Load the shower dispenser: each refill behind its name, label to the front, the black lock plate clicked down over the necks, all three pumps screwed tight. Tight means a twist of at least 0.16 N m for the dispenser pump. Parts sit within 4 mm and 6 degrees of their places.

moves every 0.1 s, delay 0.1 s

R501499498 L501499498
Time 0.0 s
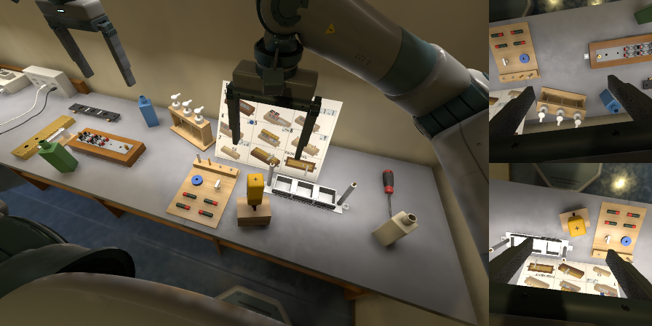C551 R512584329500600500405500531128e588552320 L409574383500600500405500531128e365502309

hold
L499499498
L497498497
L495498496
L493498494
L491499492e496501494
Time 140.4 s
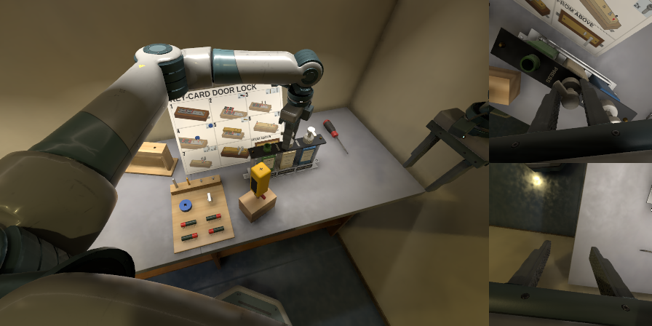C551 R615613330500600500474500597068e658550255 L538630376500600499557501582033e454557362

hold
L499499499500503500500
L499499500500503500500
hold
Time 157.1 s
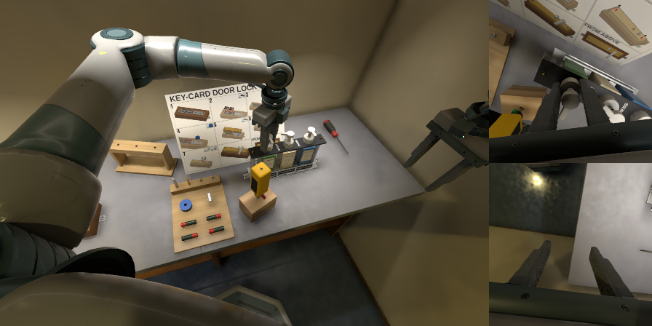C551 R615613330500600500474500597068e658551256 L519628372500600500569500572033e435550363

L499503500500523500500
L498503500500523500500
L498503500500523500500
L498503500501523499500e500500501
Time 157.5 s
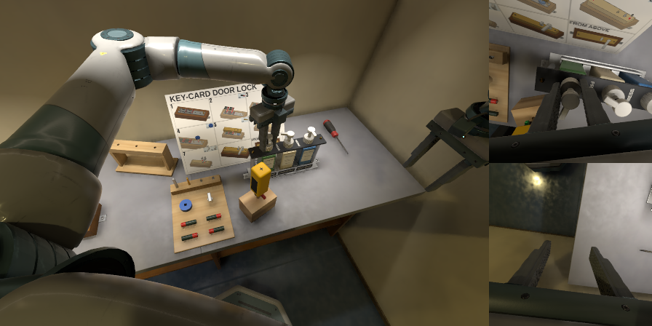C551 R615613330500600500474500597068e658551256 L519628372500600500586500551033e435551363

L499503500501523500500
L499503500500522500500
L499503500500522500500
L499503500500523500500
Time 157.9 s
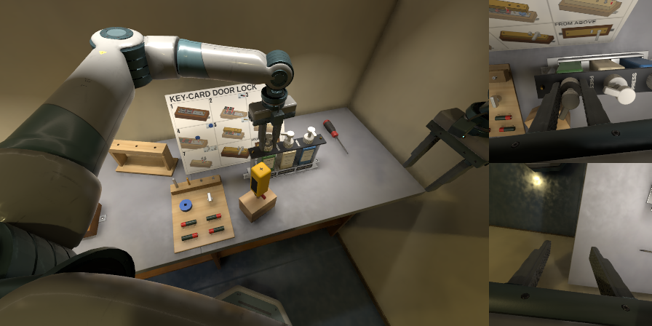C551 R615613330500600500474500597068e658551256 L519629372500600500596500527033e435550363

L499503500501523500500
L499503500500523500500
L499503500500523499500
L499503500500525499500
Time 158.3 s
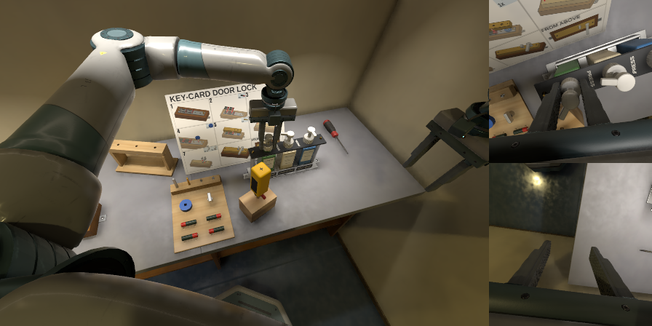C551 R615613330500600500474500597068e658551256 L519629372500600500600500500033e435550363

L498503499501538499500e500501501
L499503499500552500500
L499503500500562500500
L499503500500566500500e501502501
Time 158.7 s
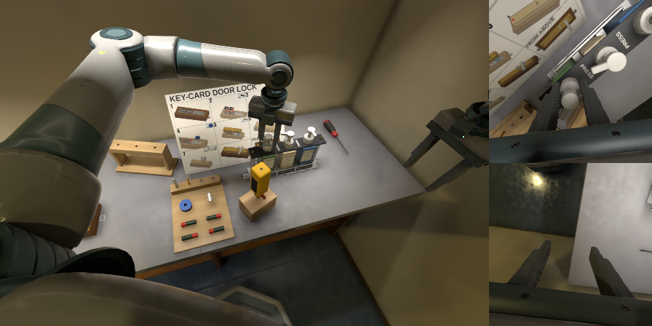C551 R615613330500600500474500597068e658551256 L519629372500600500586500450033e435550363

L499503499500567499500
L499503499500564499500
L499503500500546500500
L499503500500525500500
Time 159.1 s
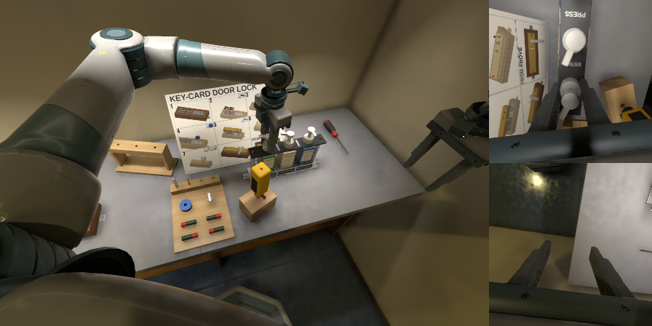C551 R615613330500600500474500597068e658551256 L519629372500600500532500405033e435550363

hold
hold
hold
hold
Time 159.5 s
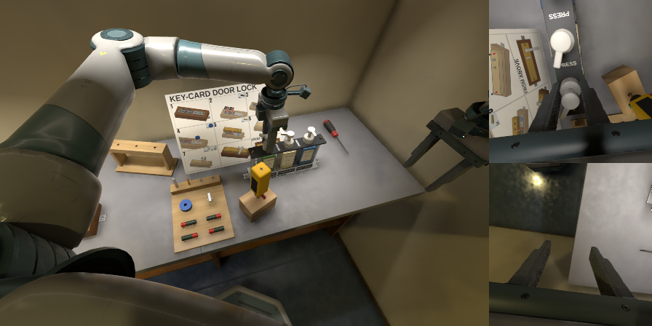C551 R615613330500600500474500597068e658551256 L519629372500600500524500403033e435550363

L499499500
hold
hold
hold
L499499499
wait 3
L499499499500500500515
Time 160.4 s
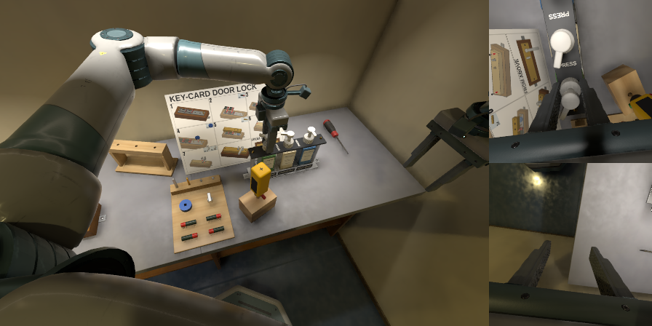C551 R615613330500600500474500597068e658551255 L519629372500600500524500403033e435550362

hold
hold
hold
L499497499
L499486499
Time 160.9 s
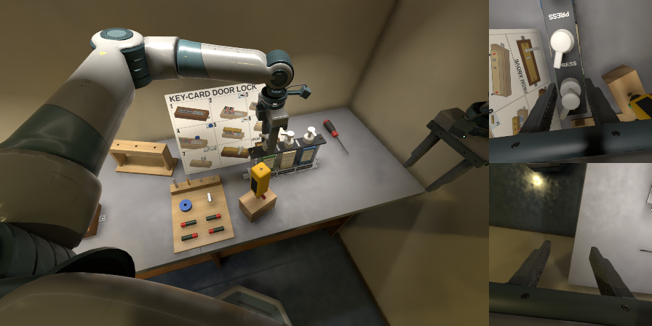C551 R615613330500600500474500597068e658551255 L519628372500600500524500403048e435550362

L499475499
L498466500
L498465499500499499500
L498471499500495500500
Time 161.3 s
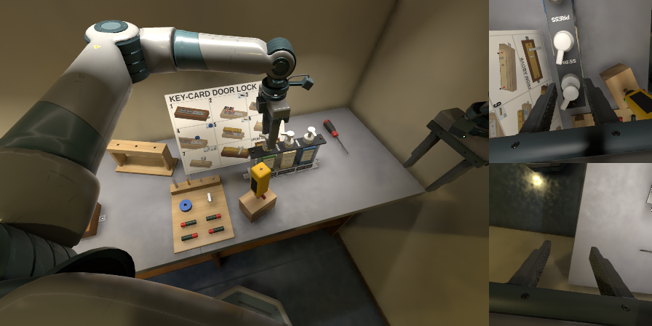C551 R615613330500600500474500597068e658551255 L519619372500600500525500403048e434545362

L499480499500485500500
L499489500500467500500e504493500
L499495499500450500500e503495500
L499498499500439500500e503496500
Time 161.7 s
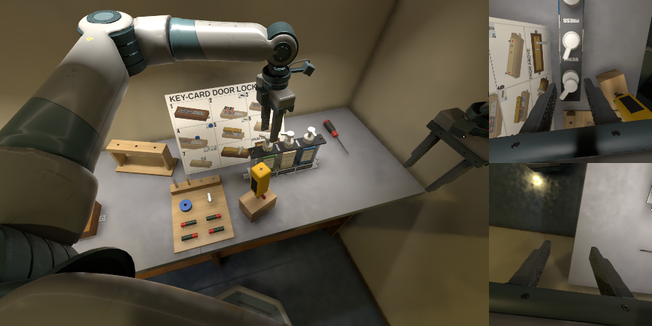C551 R615613330500600500474500597068e658551255 L519614372500600500554500416048e434542362

L499499499500434500500
L499499499500433500500e503497500
L499499499500432500500
L499499499500432500500e503496500
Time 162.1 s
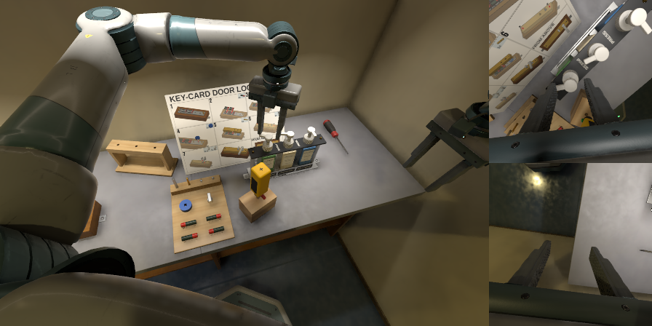C551 R615613330500600500474500597068e658551255 L519614372500600500598500479048e434541362

L498500499500432500500
L498500500501433500500e503496500
L498499499501433500500
L499499499500433500500e504496500
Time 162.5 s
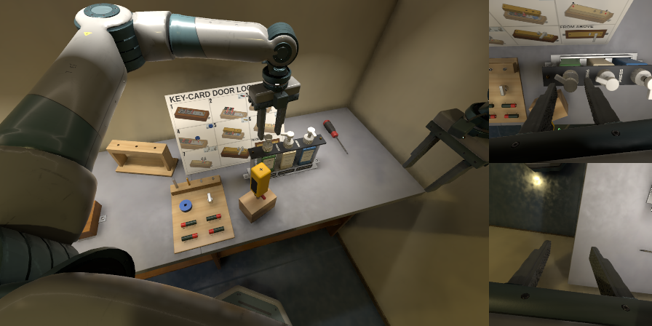C551 R615614330500600500474500597068e658551255 L519615372500600501583500555048e435540362

L499499499500432500500
L499499500500432500500e502494499
L499499499500432500500
L499499499500433500500
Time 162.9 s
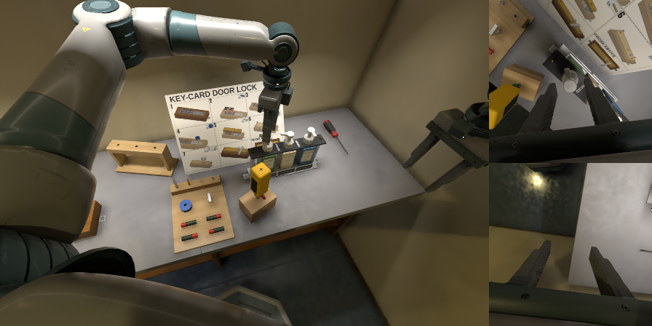C551 R615613329500600500474500597068e658551255 L519614372500600500518500598048e435537361

L499499499500433500500
L499499499500433500500e504496500
L499499499500432500500
L499499499500432500500e501492499
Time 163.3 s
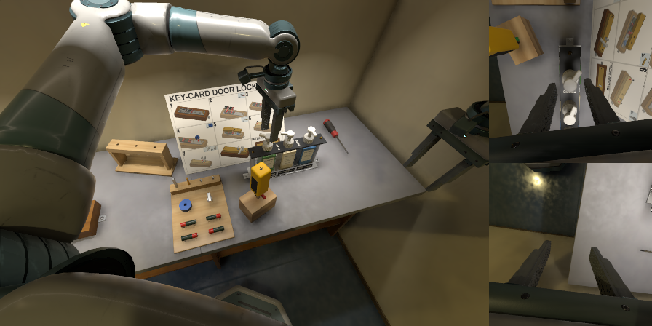C551 R615613330500600500474500597068e658551255 L519614372499600500443500582048e435536361

L498499499500432500500
L498499499500432500500
L499499499500433500500
L499499499500433500500e501494499
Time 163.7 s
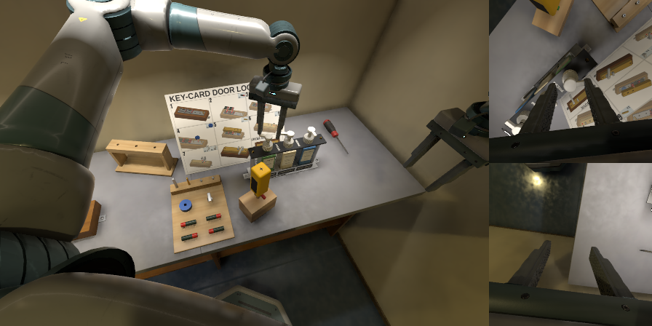C551 R615613330500600500474500597068e658551255 L519614372499600500401499515048e436534361

L499499499500433500500
L499499499500432500500
L499499499500432500500e502494499
L499499500501432500500
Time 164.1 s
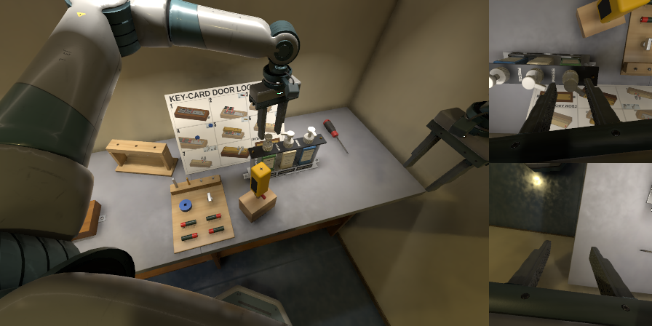C551 R615613330500600500474500597068e658551255 L519614371499600499420499440048e436531361

L499500500501436500500
L499504499500451499500
L498510499500468499500e503503501
L498522499500484499500e503509502
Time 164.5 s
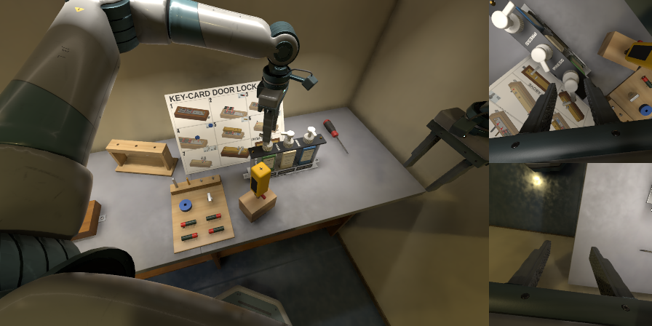C551 R615613330500600500474500597068e658551255 L519615372500600499470500405048e436530360

L499532499500493500500
L499536499
L499532499
L499520499
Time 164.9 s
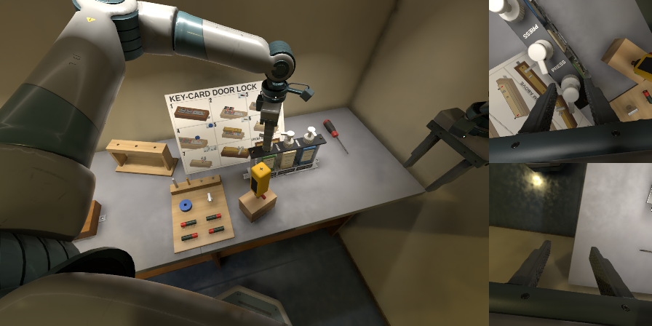C551 R615613330500600500474500597068e658551255 L519627372500600499476499403048e438535361

hold
L498502499
L498500499500500500476
hold
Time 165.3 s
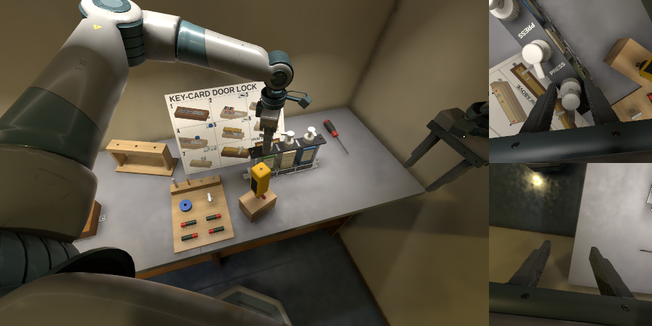C551 R615613330500600500474500597068e658551255 L519629372500600499476499403036e438537362

hold
hold
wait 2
L499499499501523500500
L499500499500546500500e502506501
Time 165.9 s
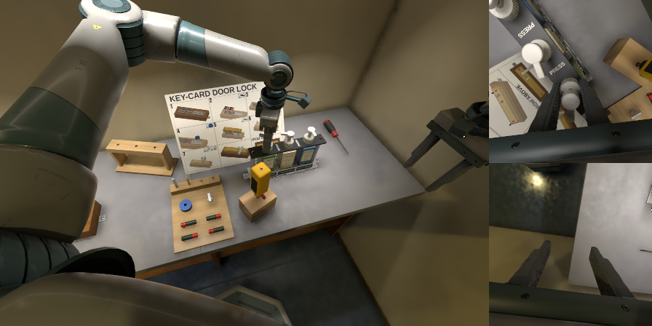C551 R615613330500600500474500597068e658551255 L519629372500600499470499405033e438537362

L499500500500563500500
L499500500500568499500e502506501
L499500499500570499500
L499500499500570500500
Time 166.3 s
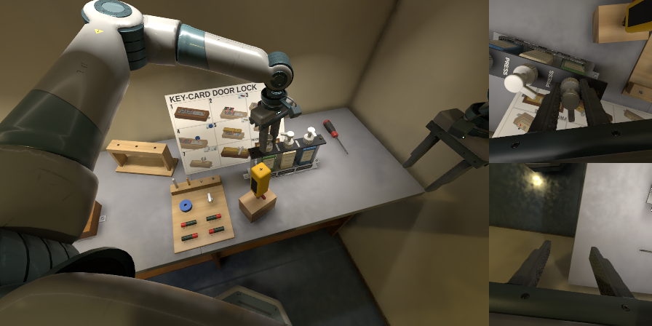C551 R615613330500600500474500597068e658551255 L519630372500600499412499452033e438539362

L499500499500570500500e500505500
L499500500500570500500
L499500500500570500500
L499500500500570500500e501506501
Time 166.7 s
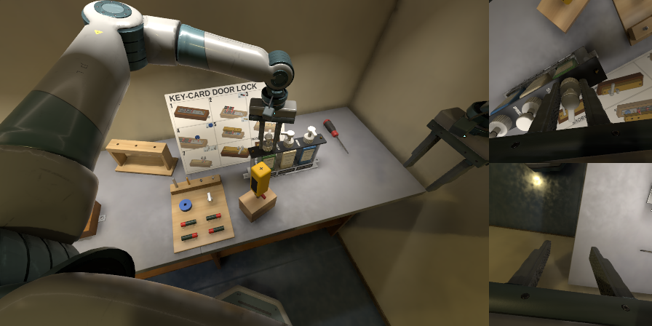C551 R615612330500600500474500597068e658551255 L519629372499600500405499532033e437540362

L499500500500570500500
L499500499500570500500e500502500
L499500499500570500500
L499500499500570500500
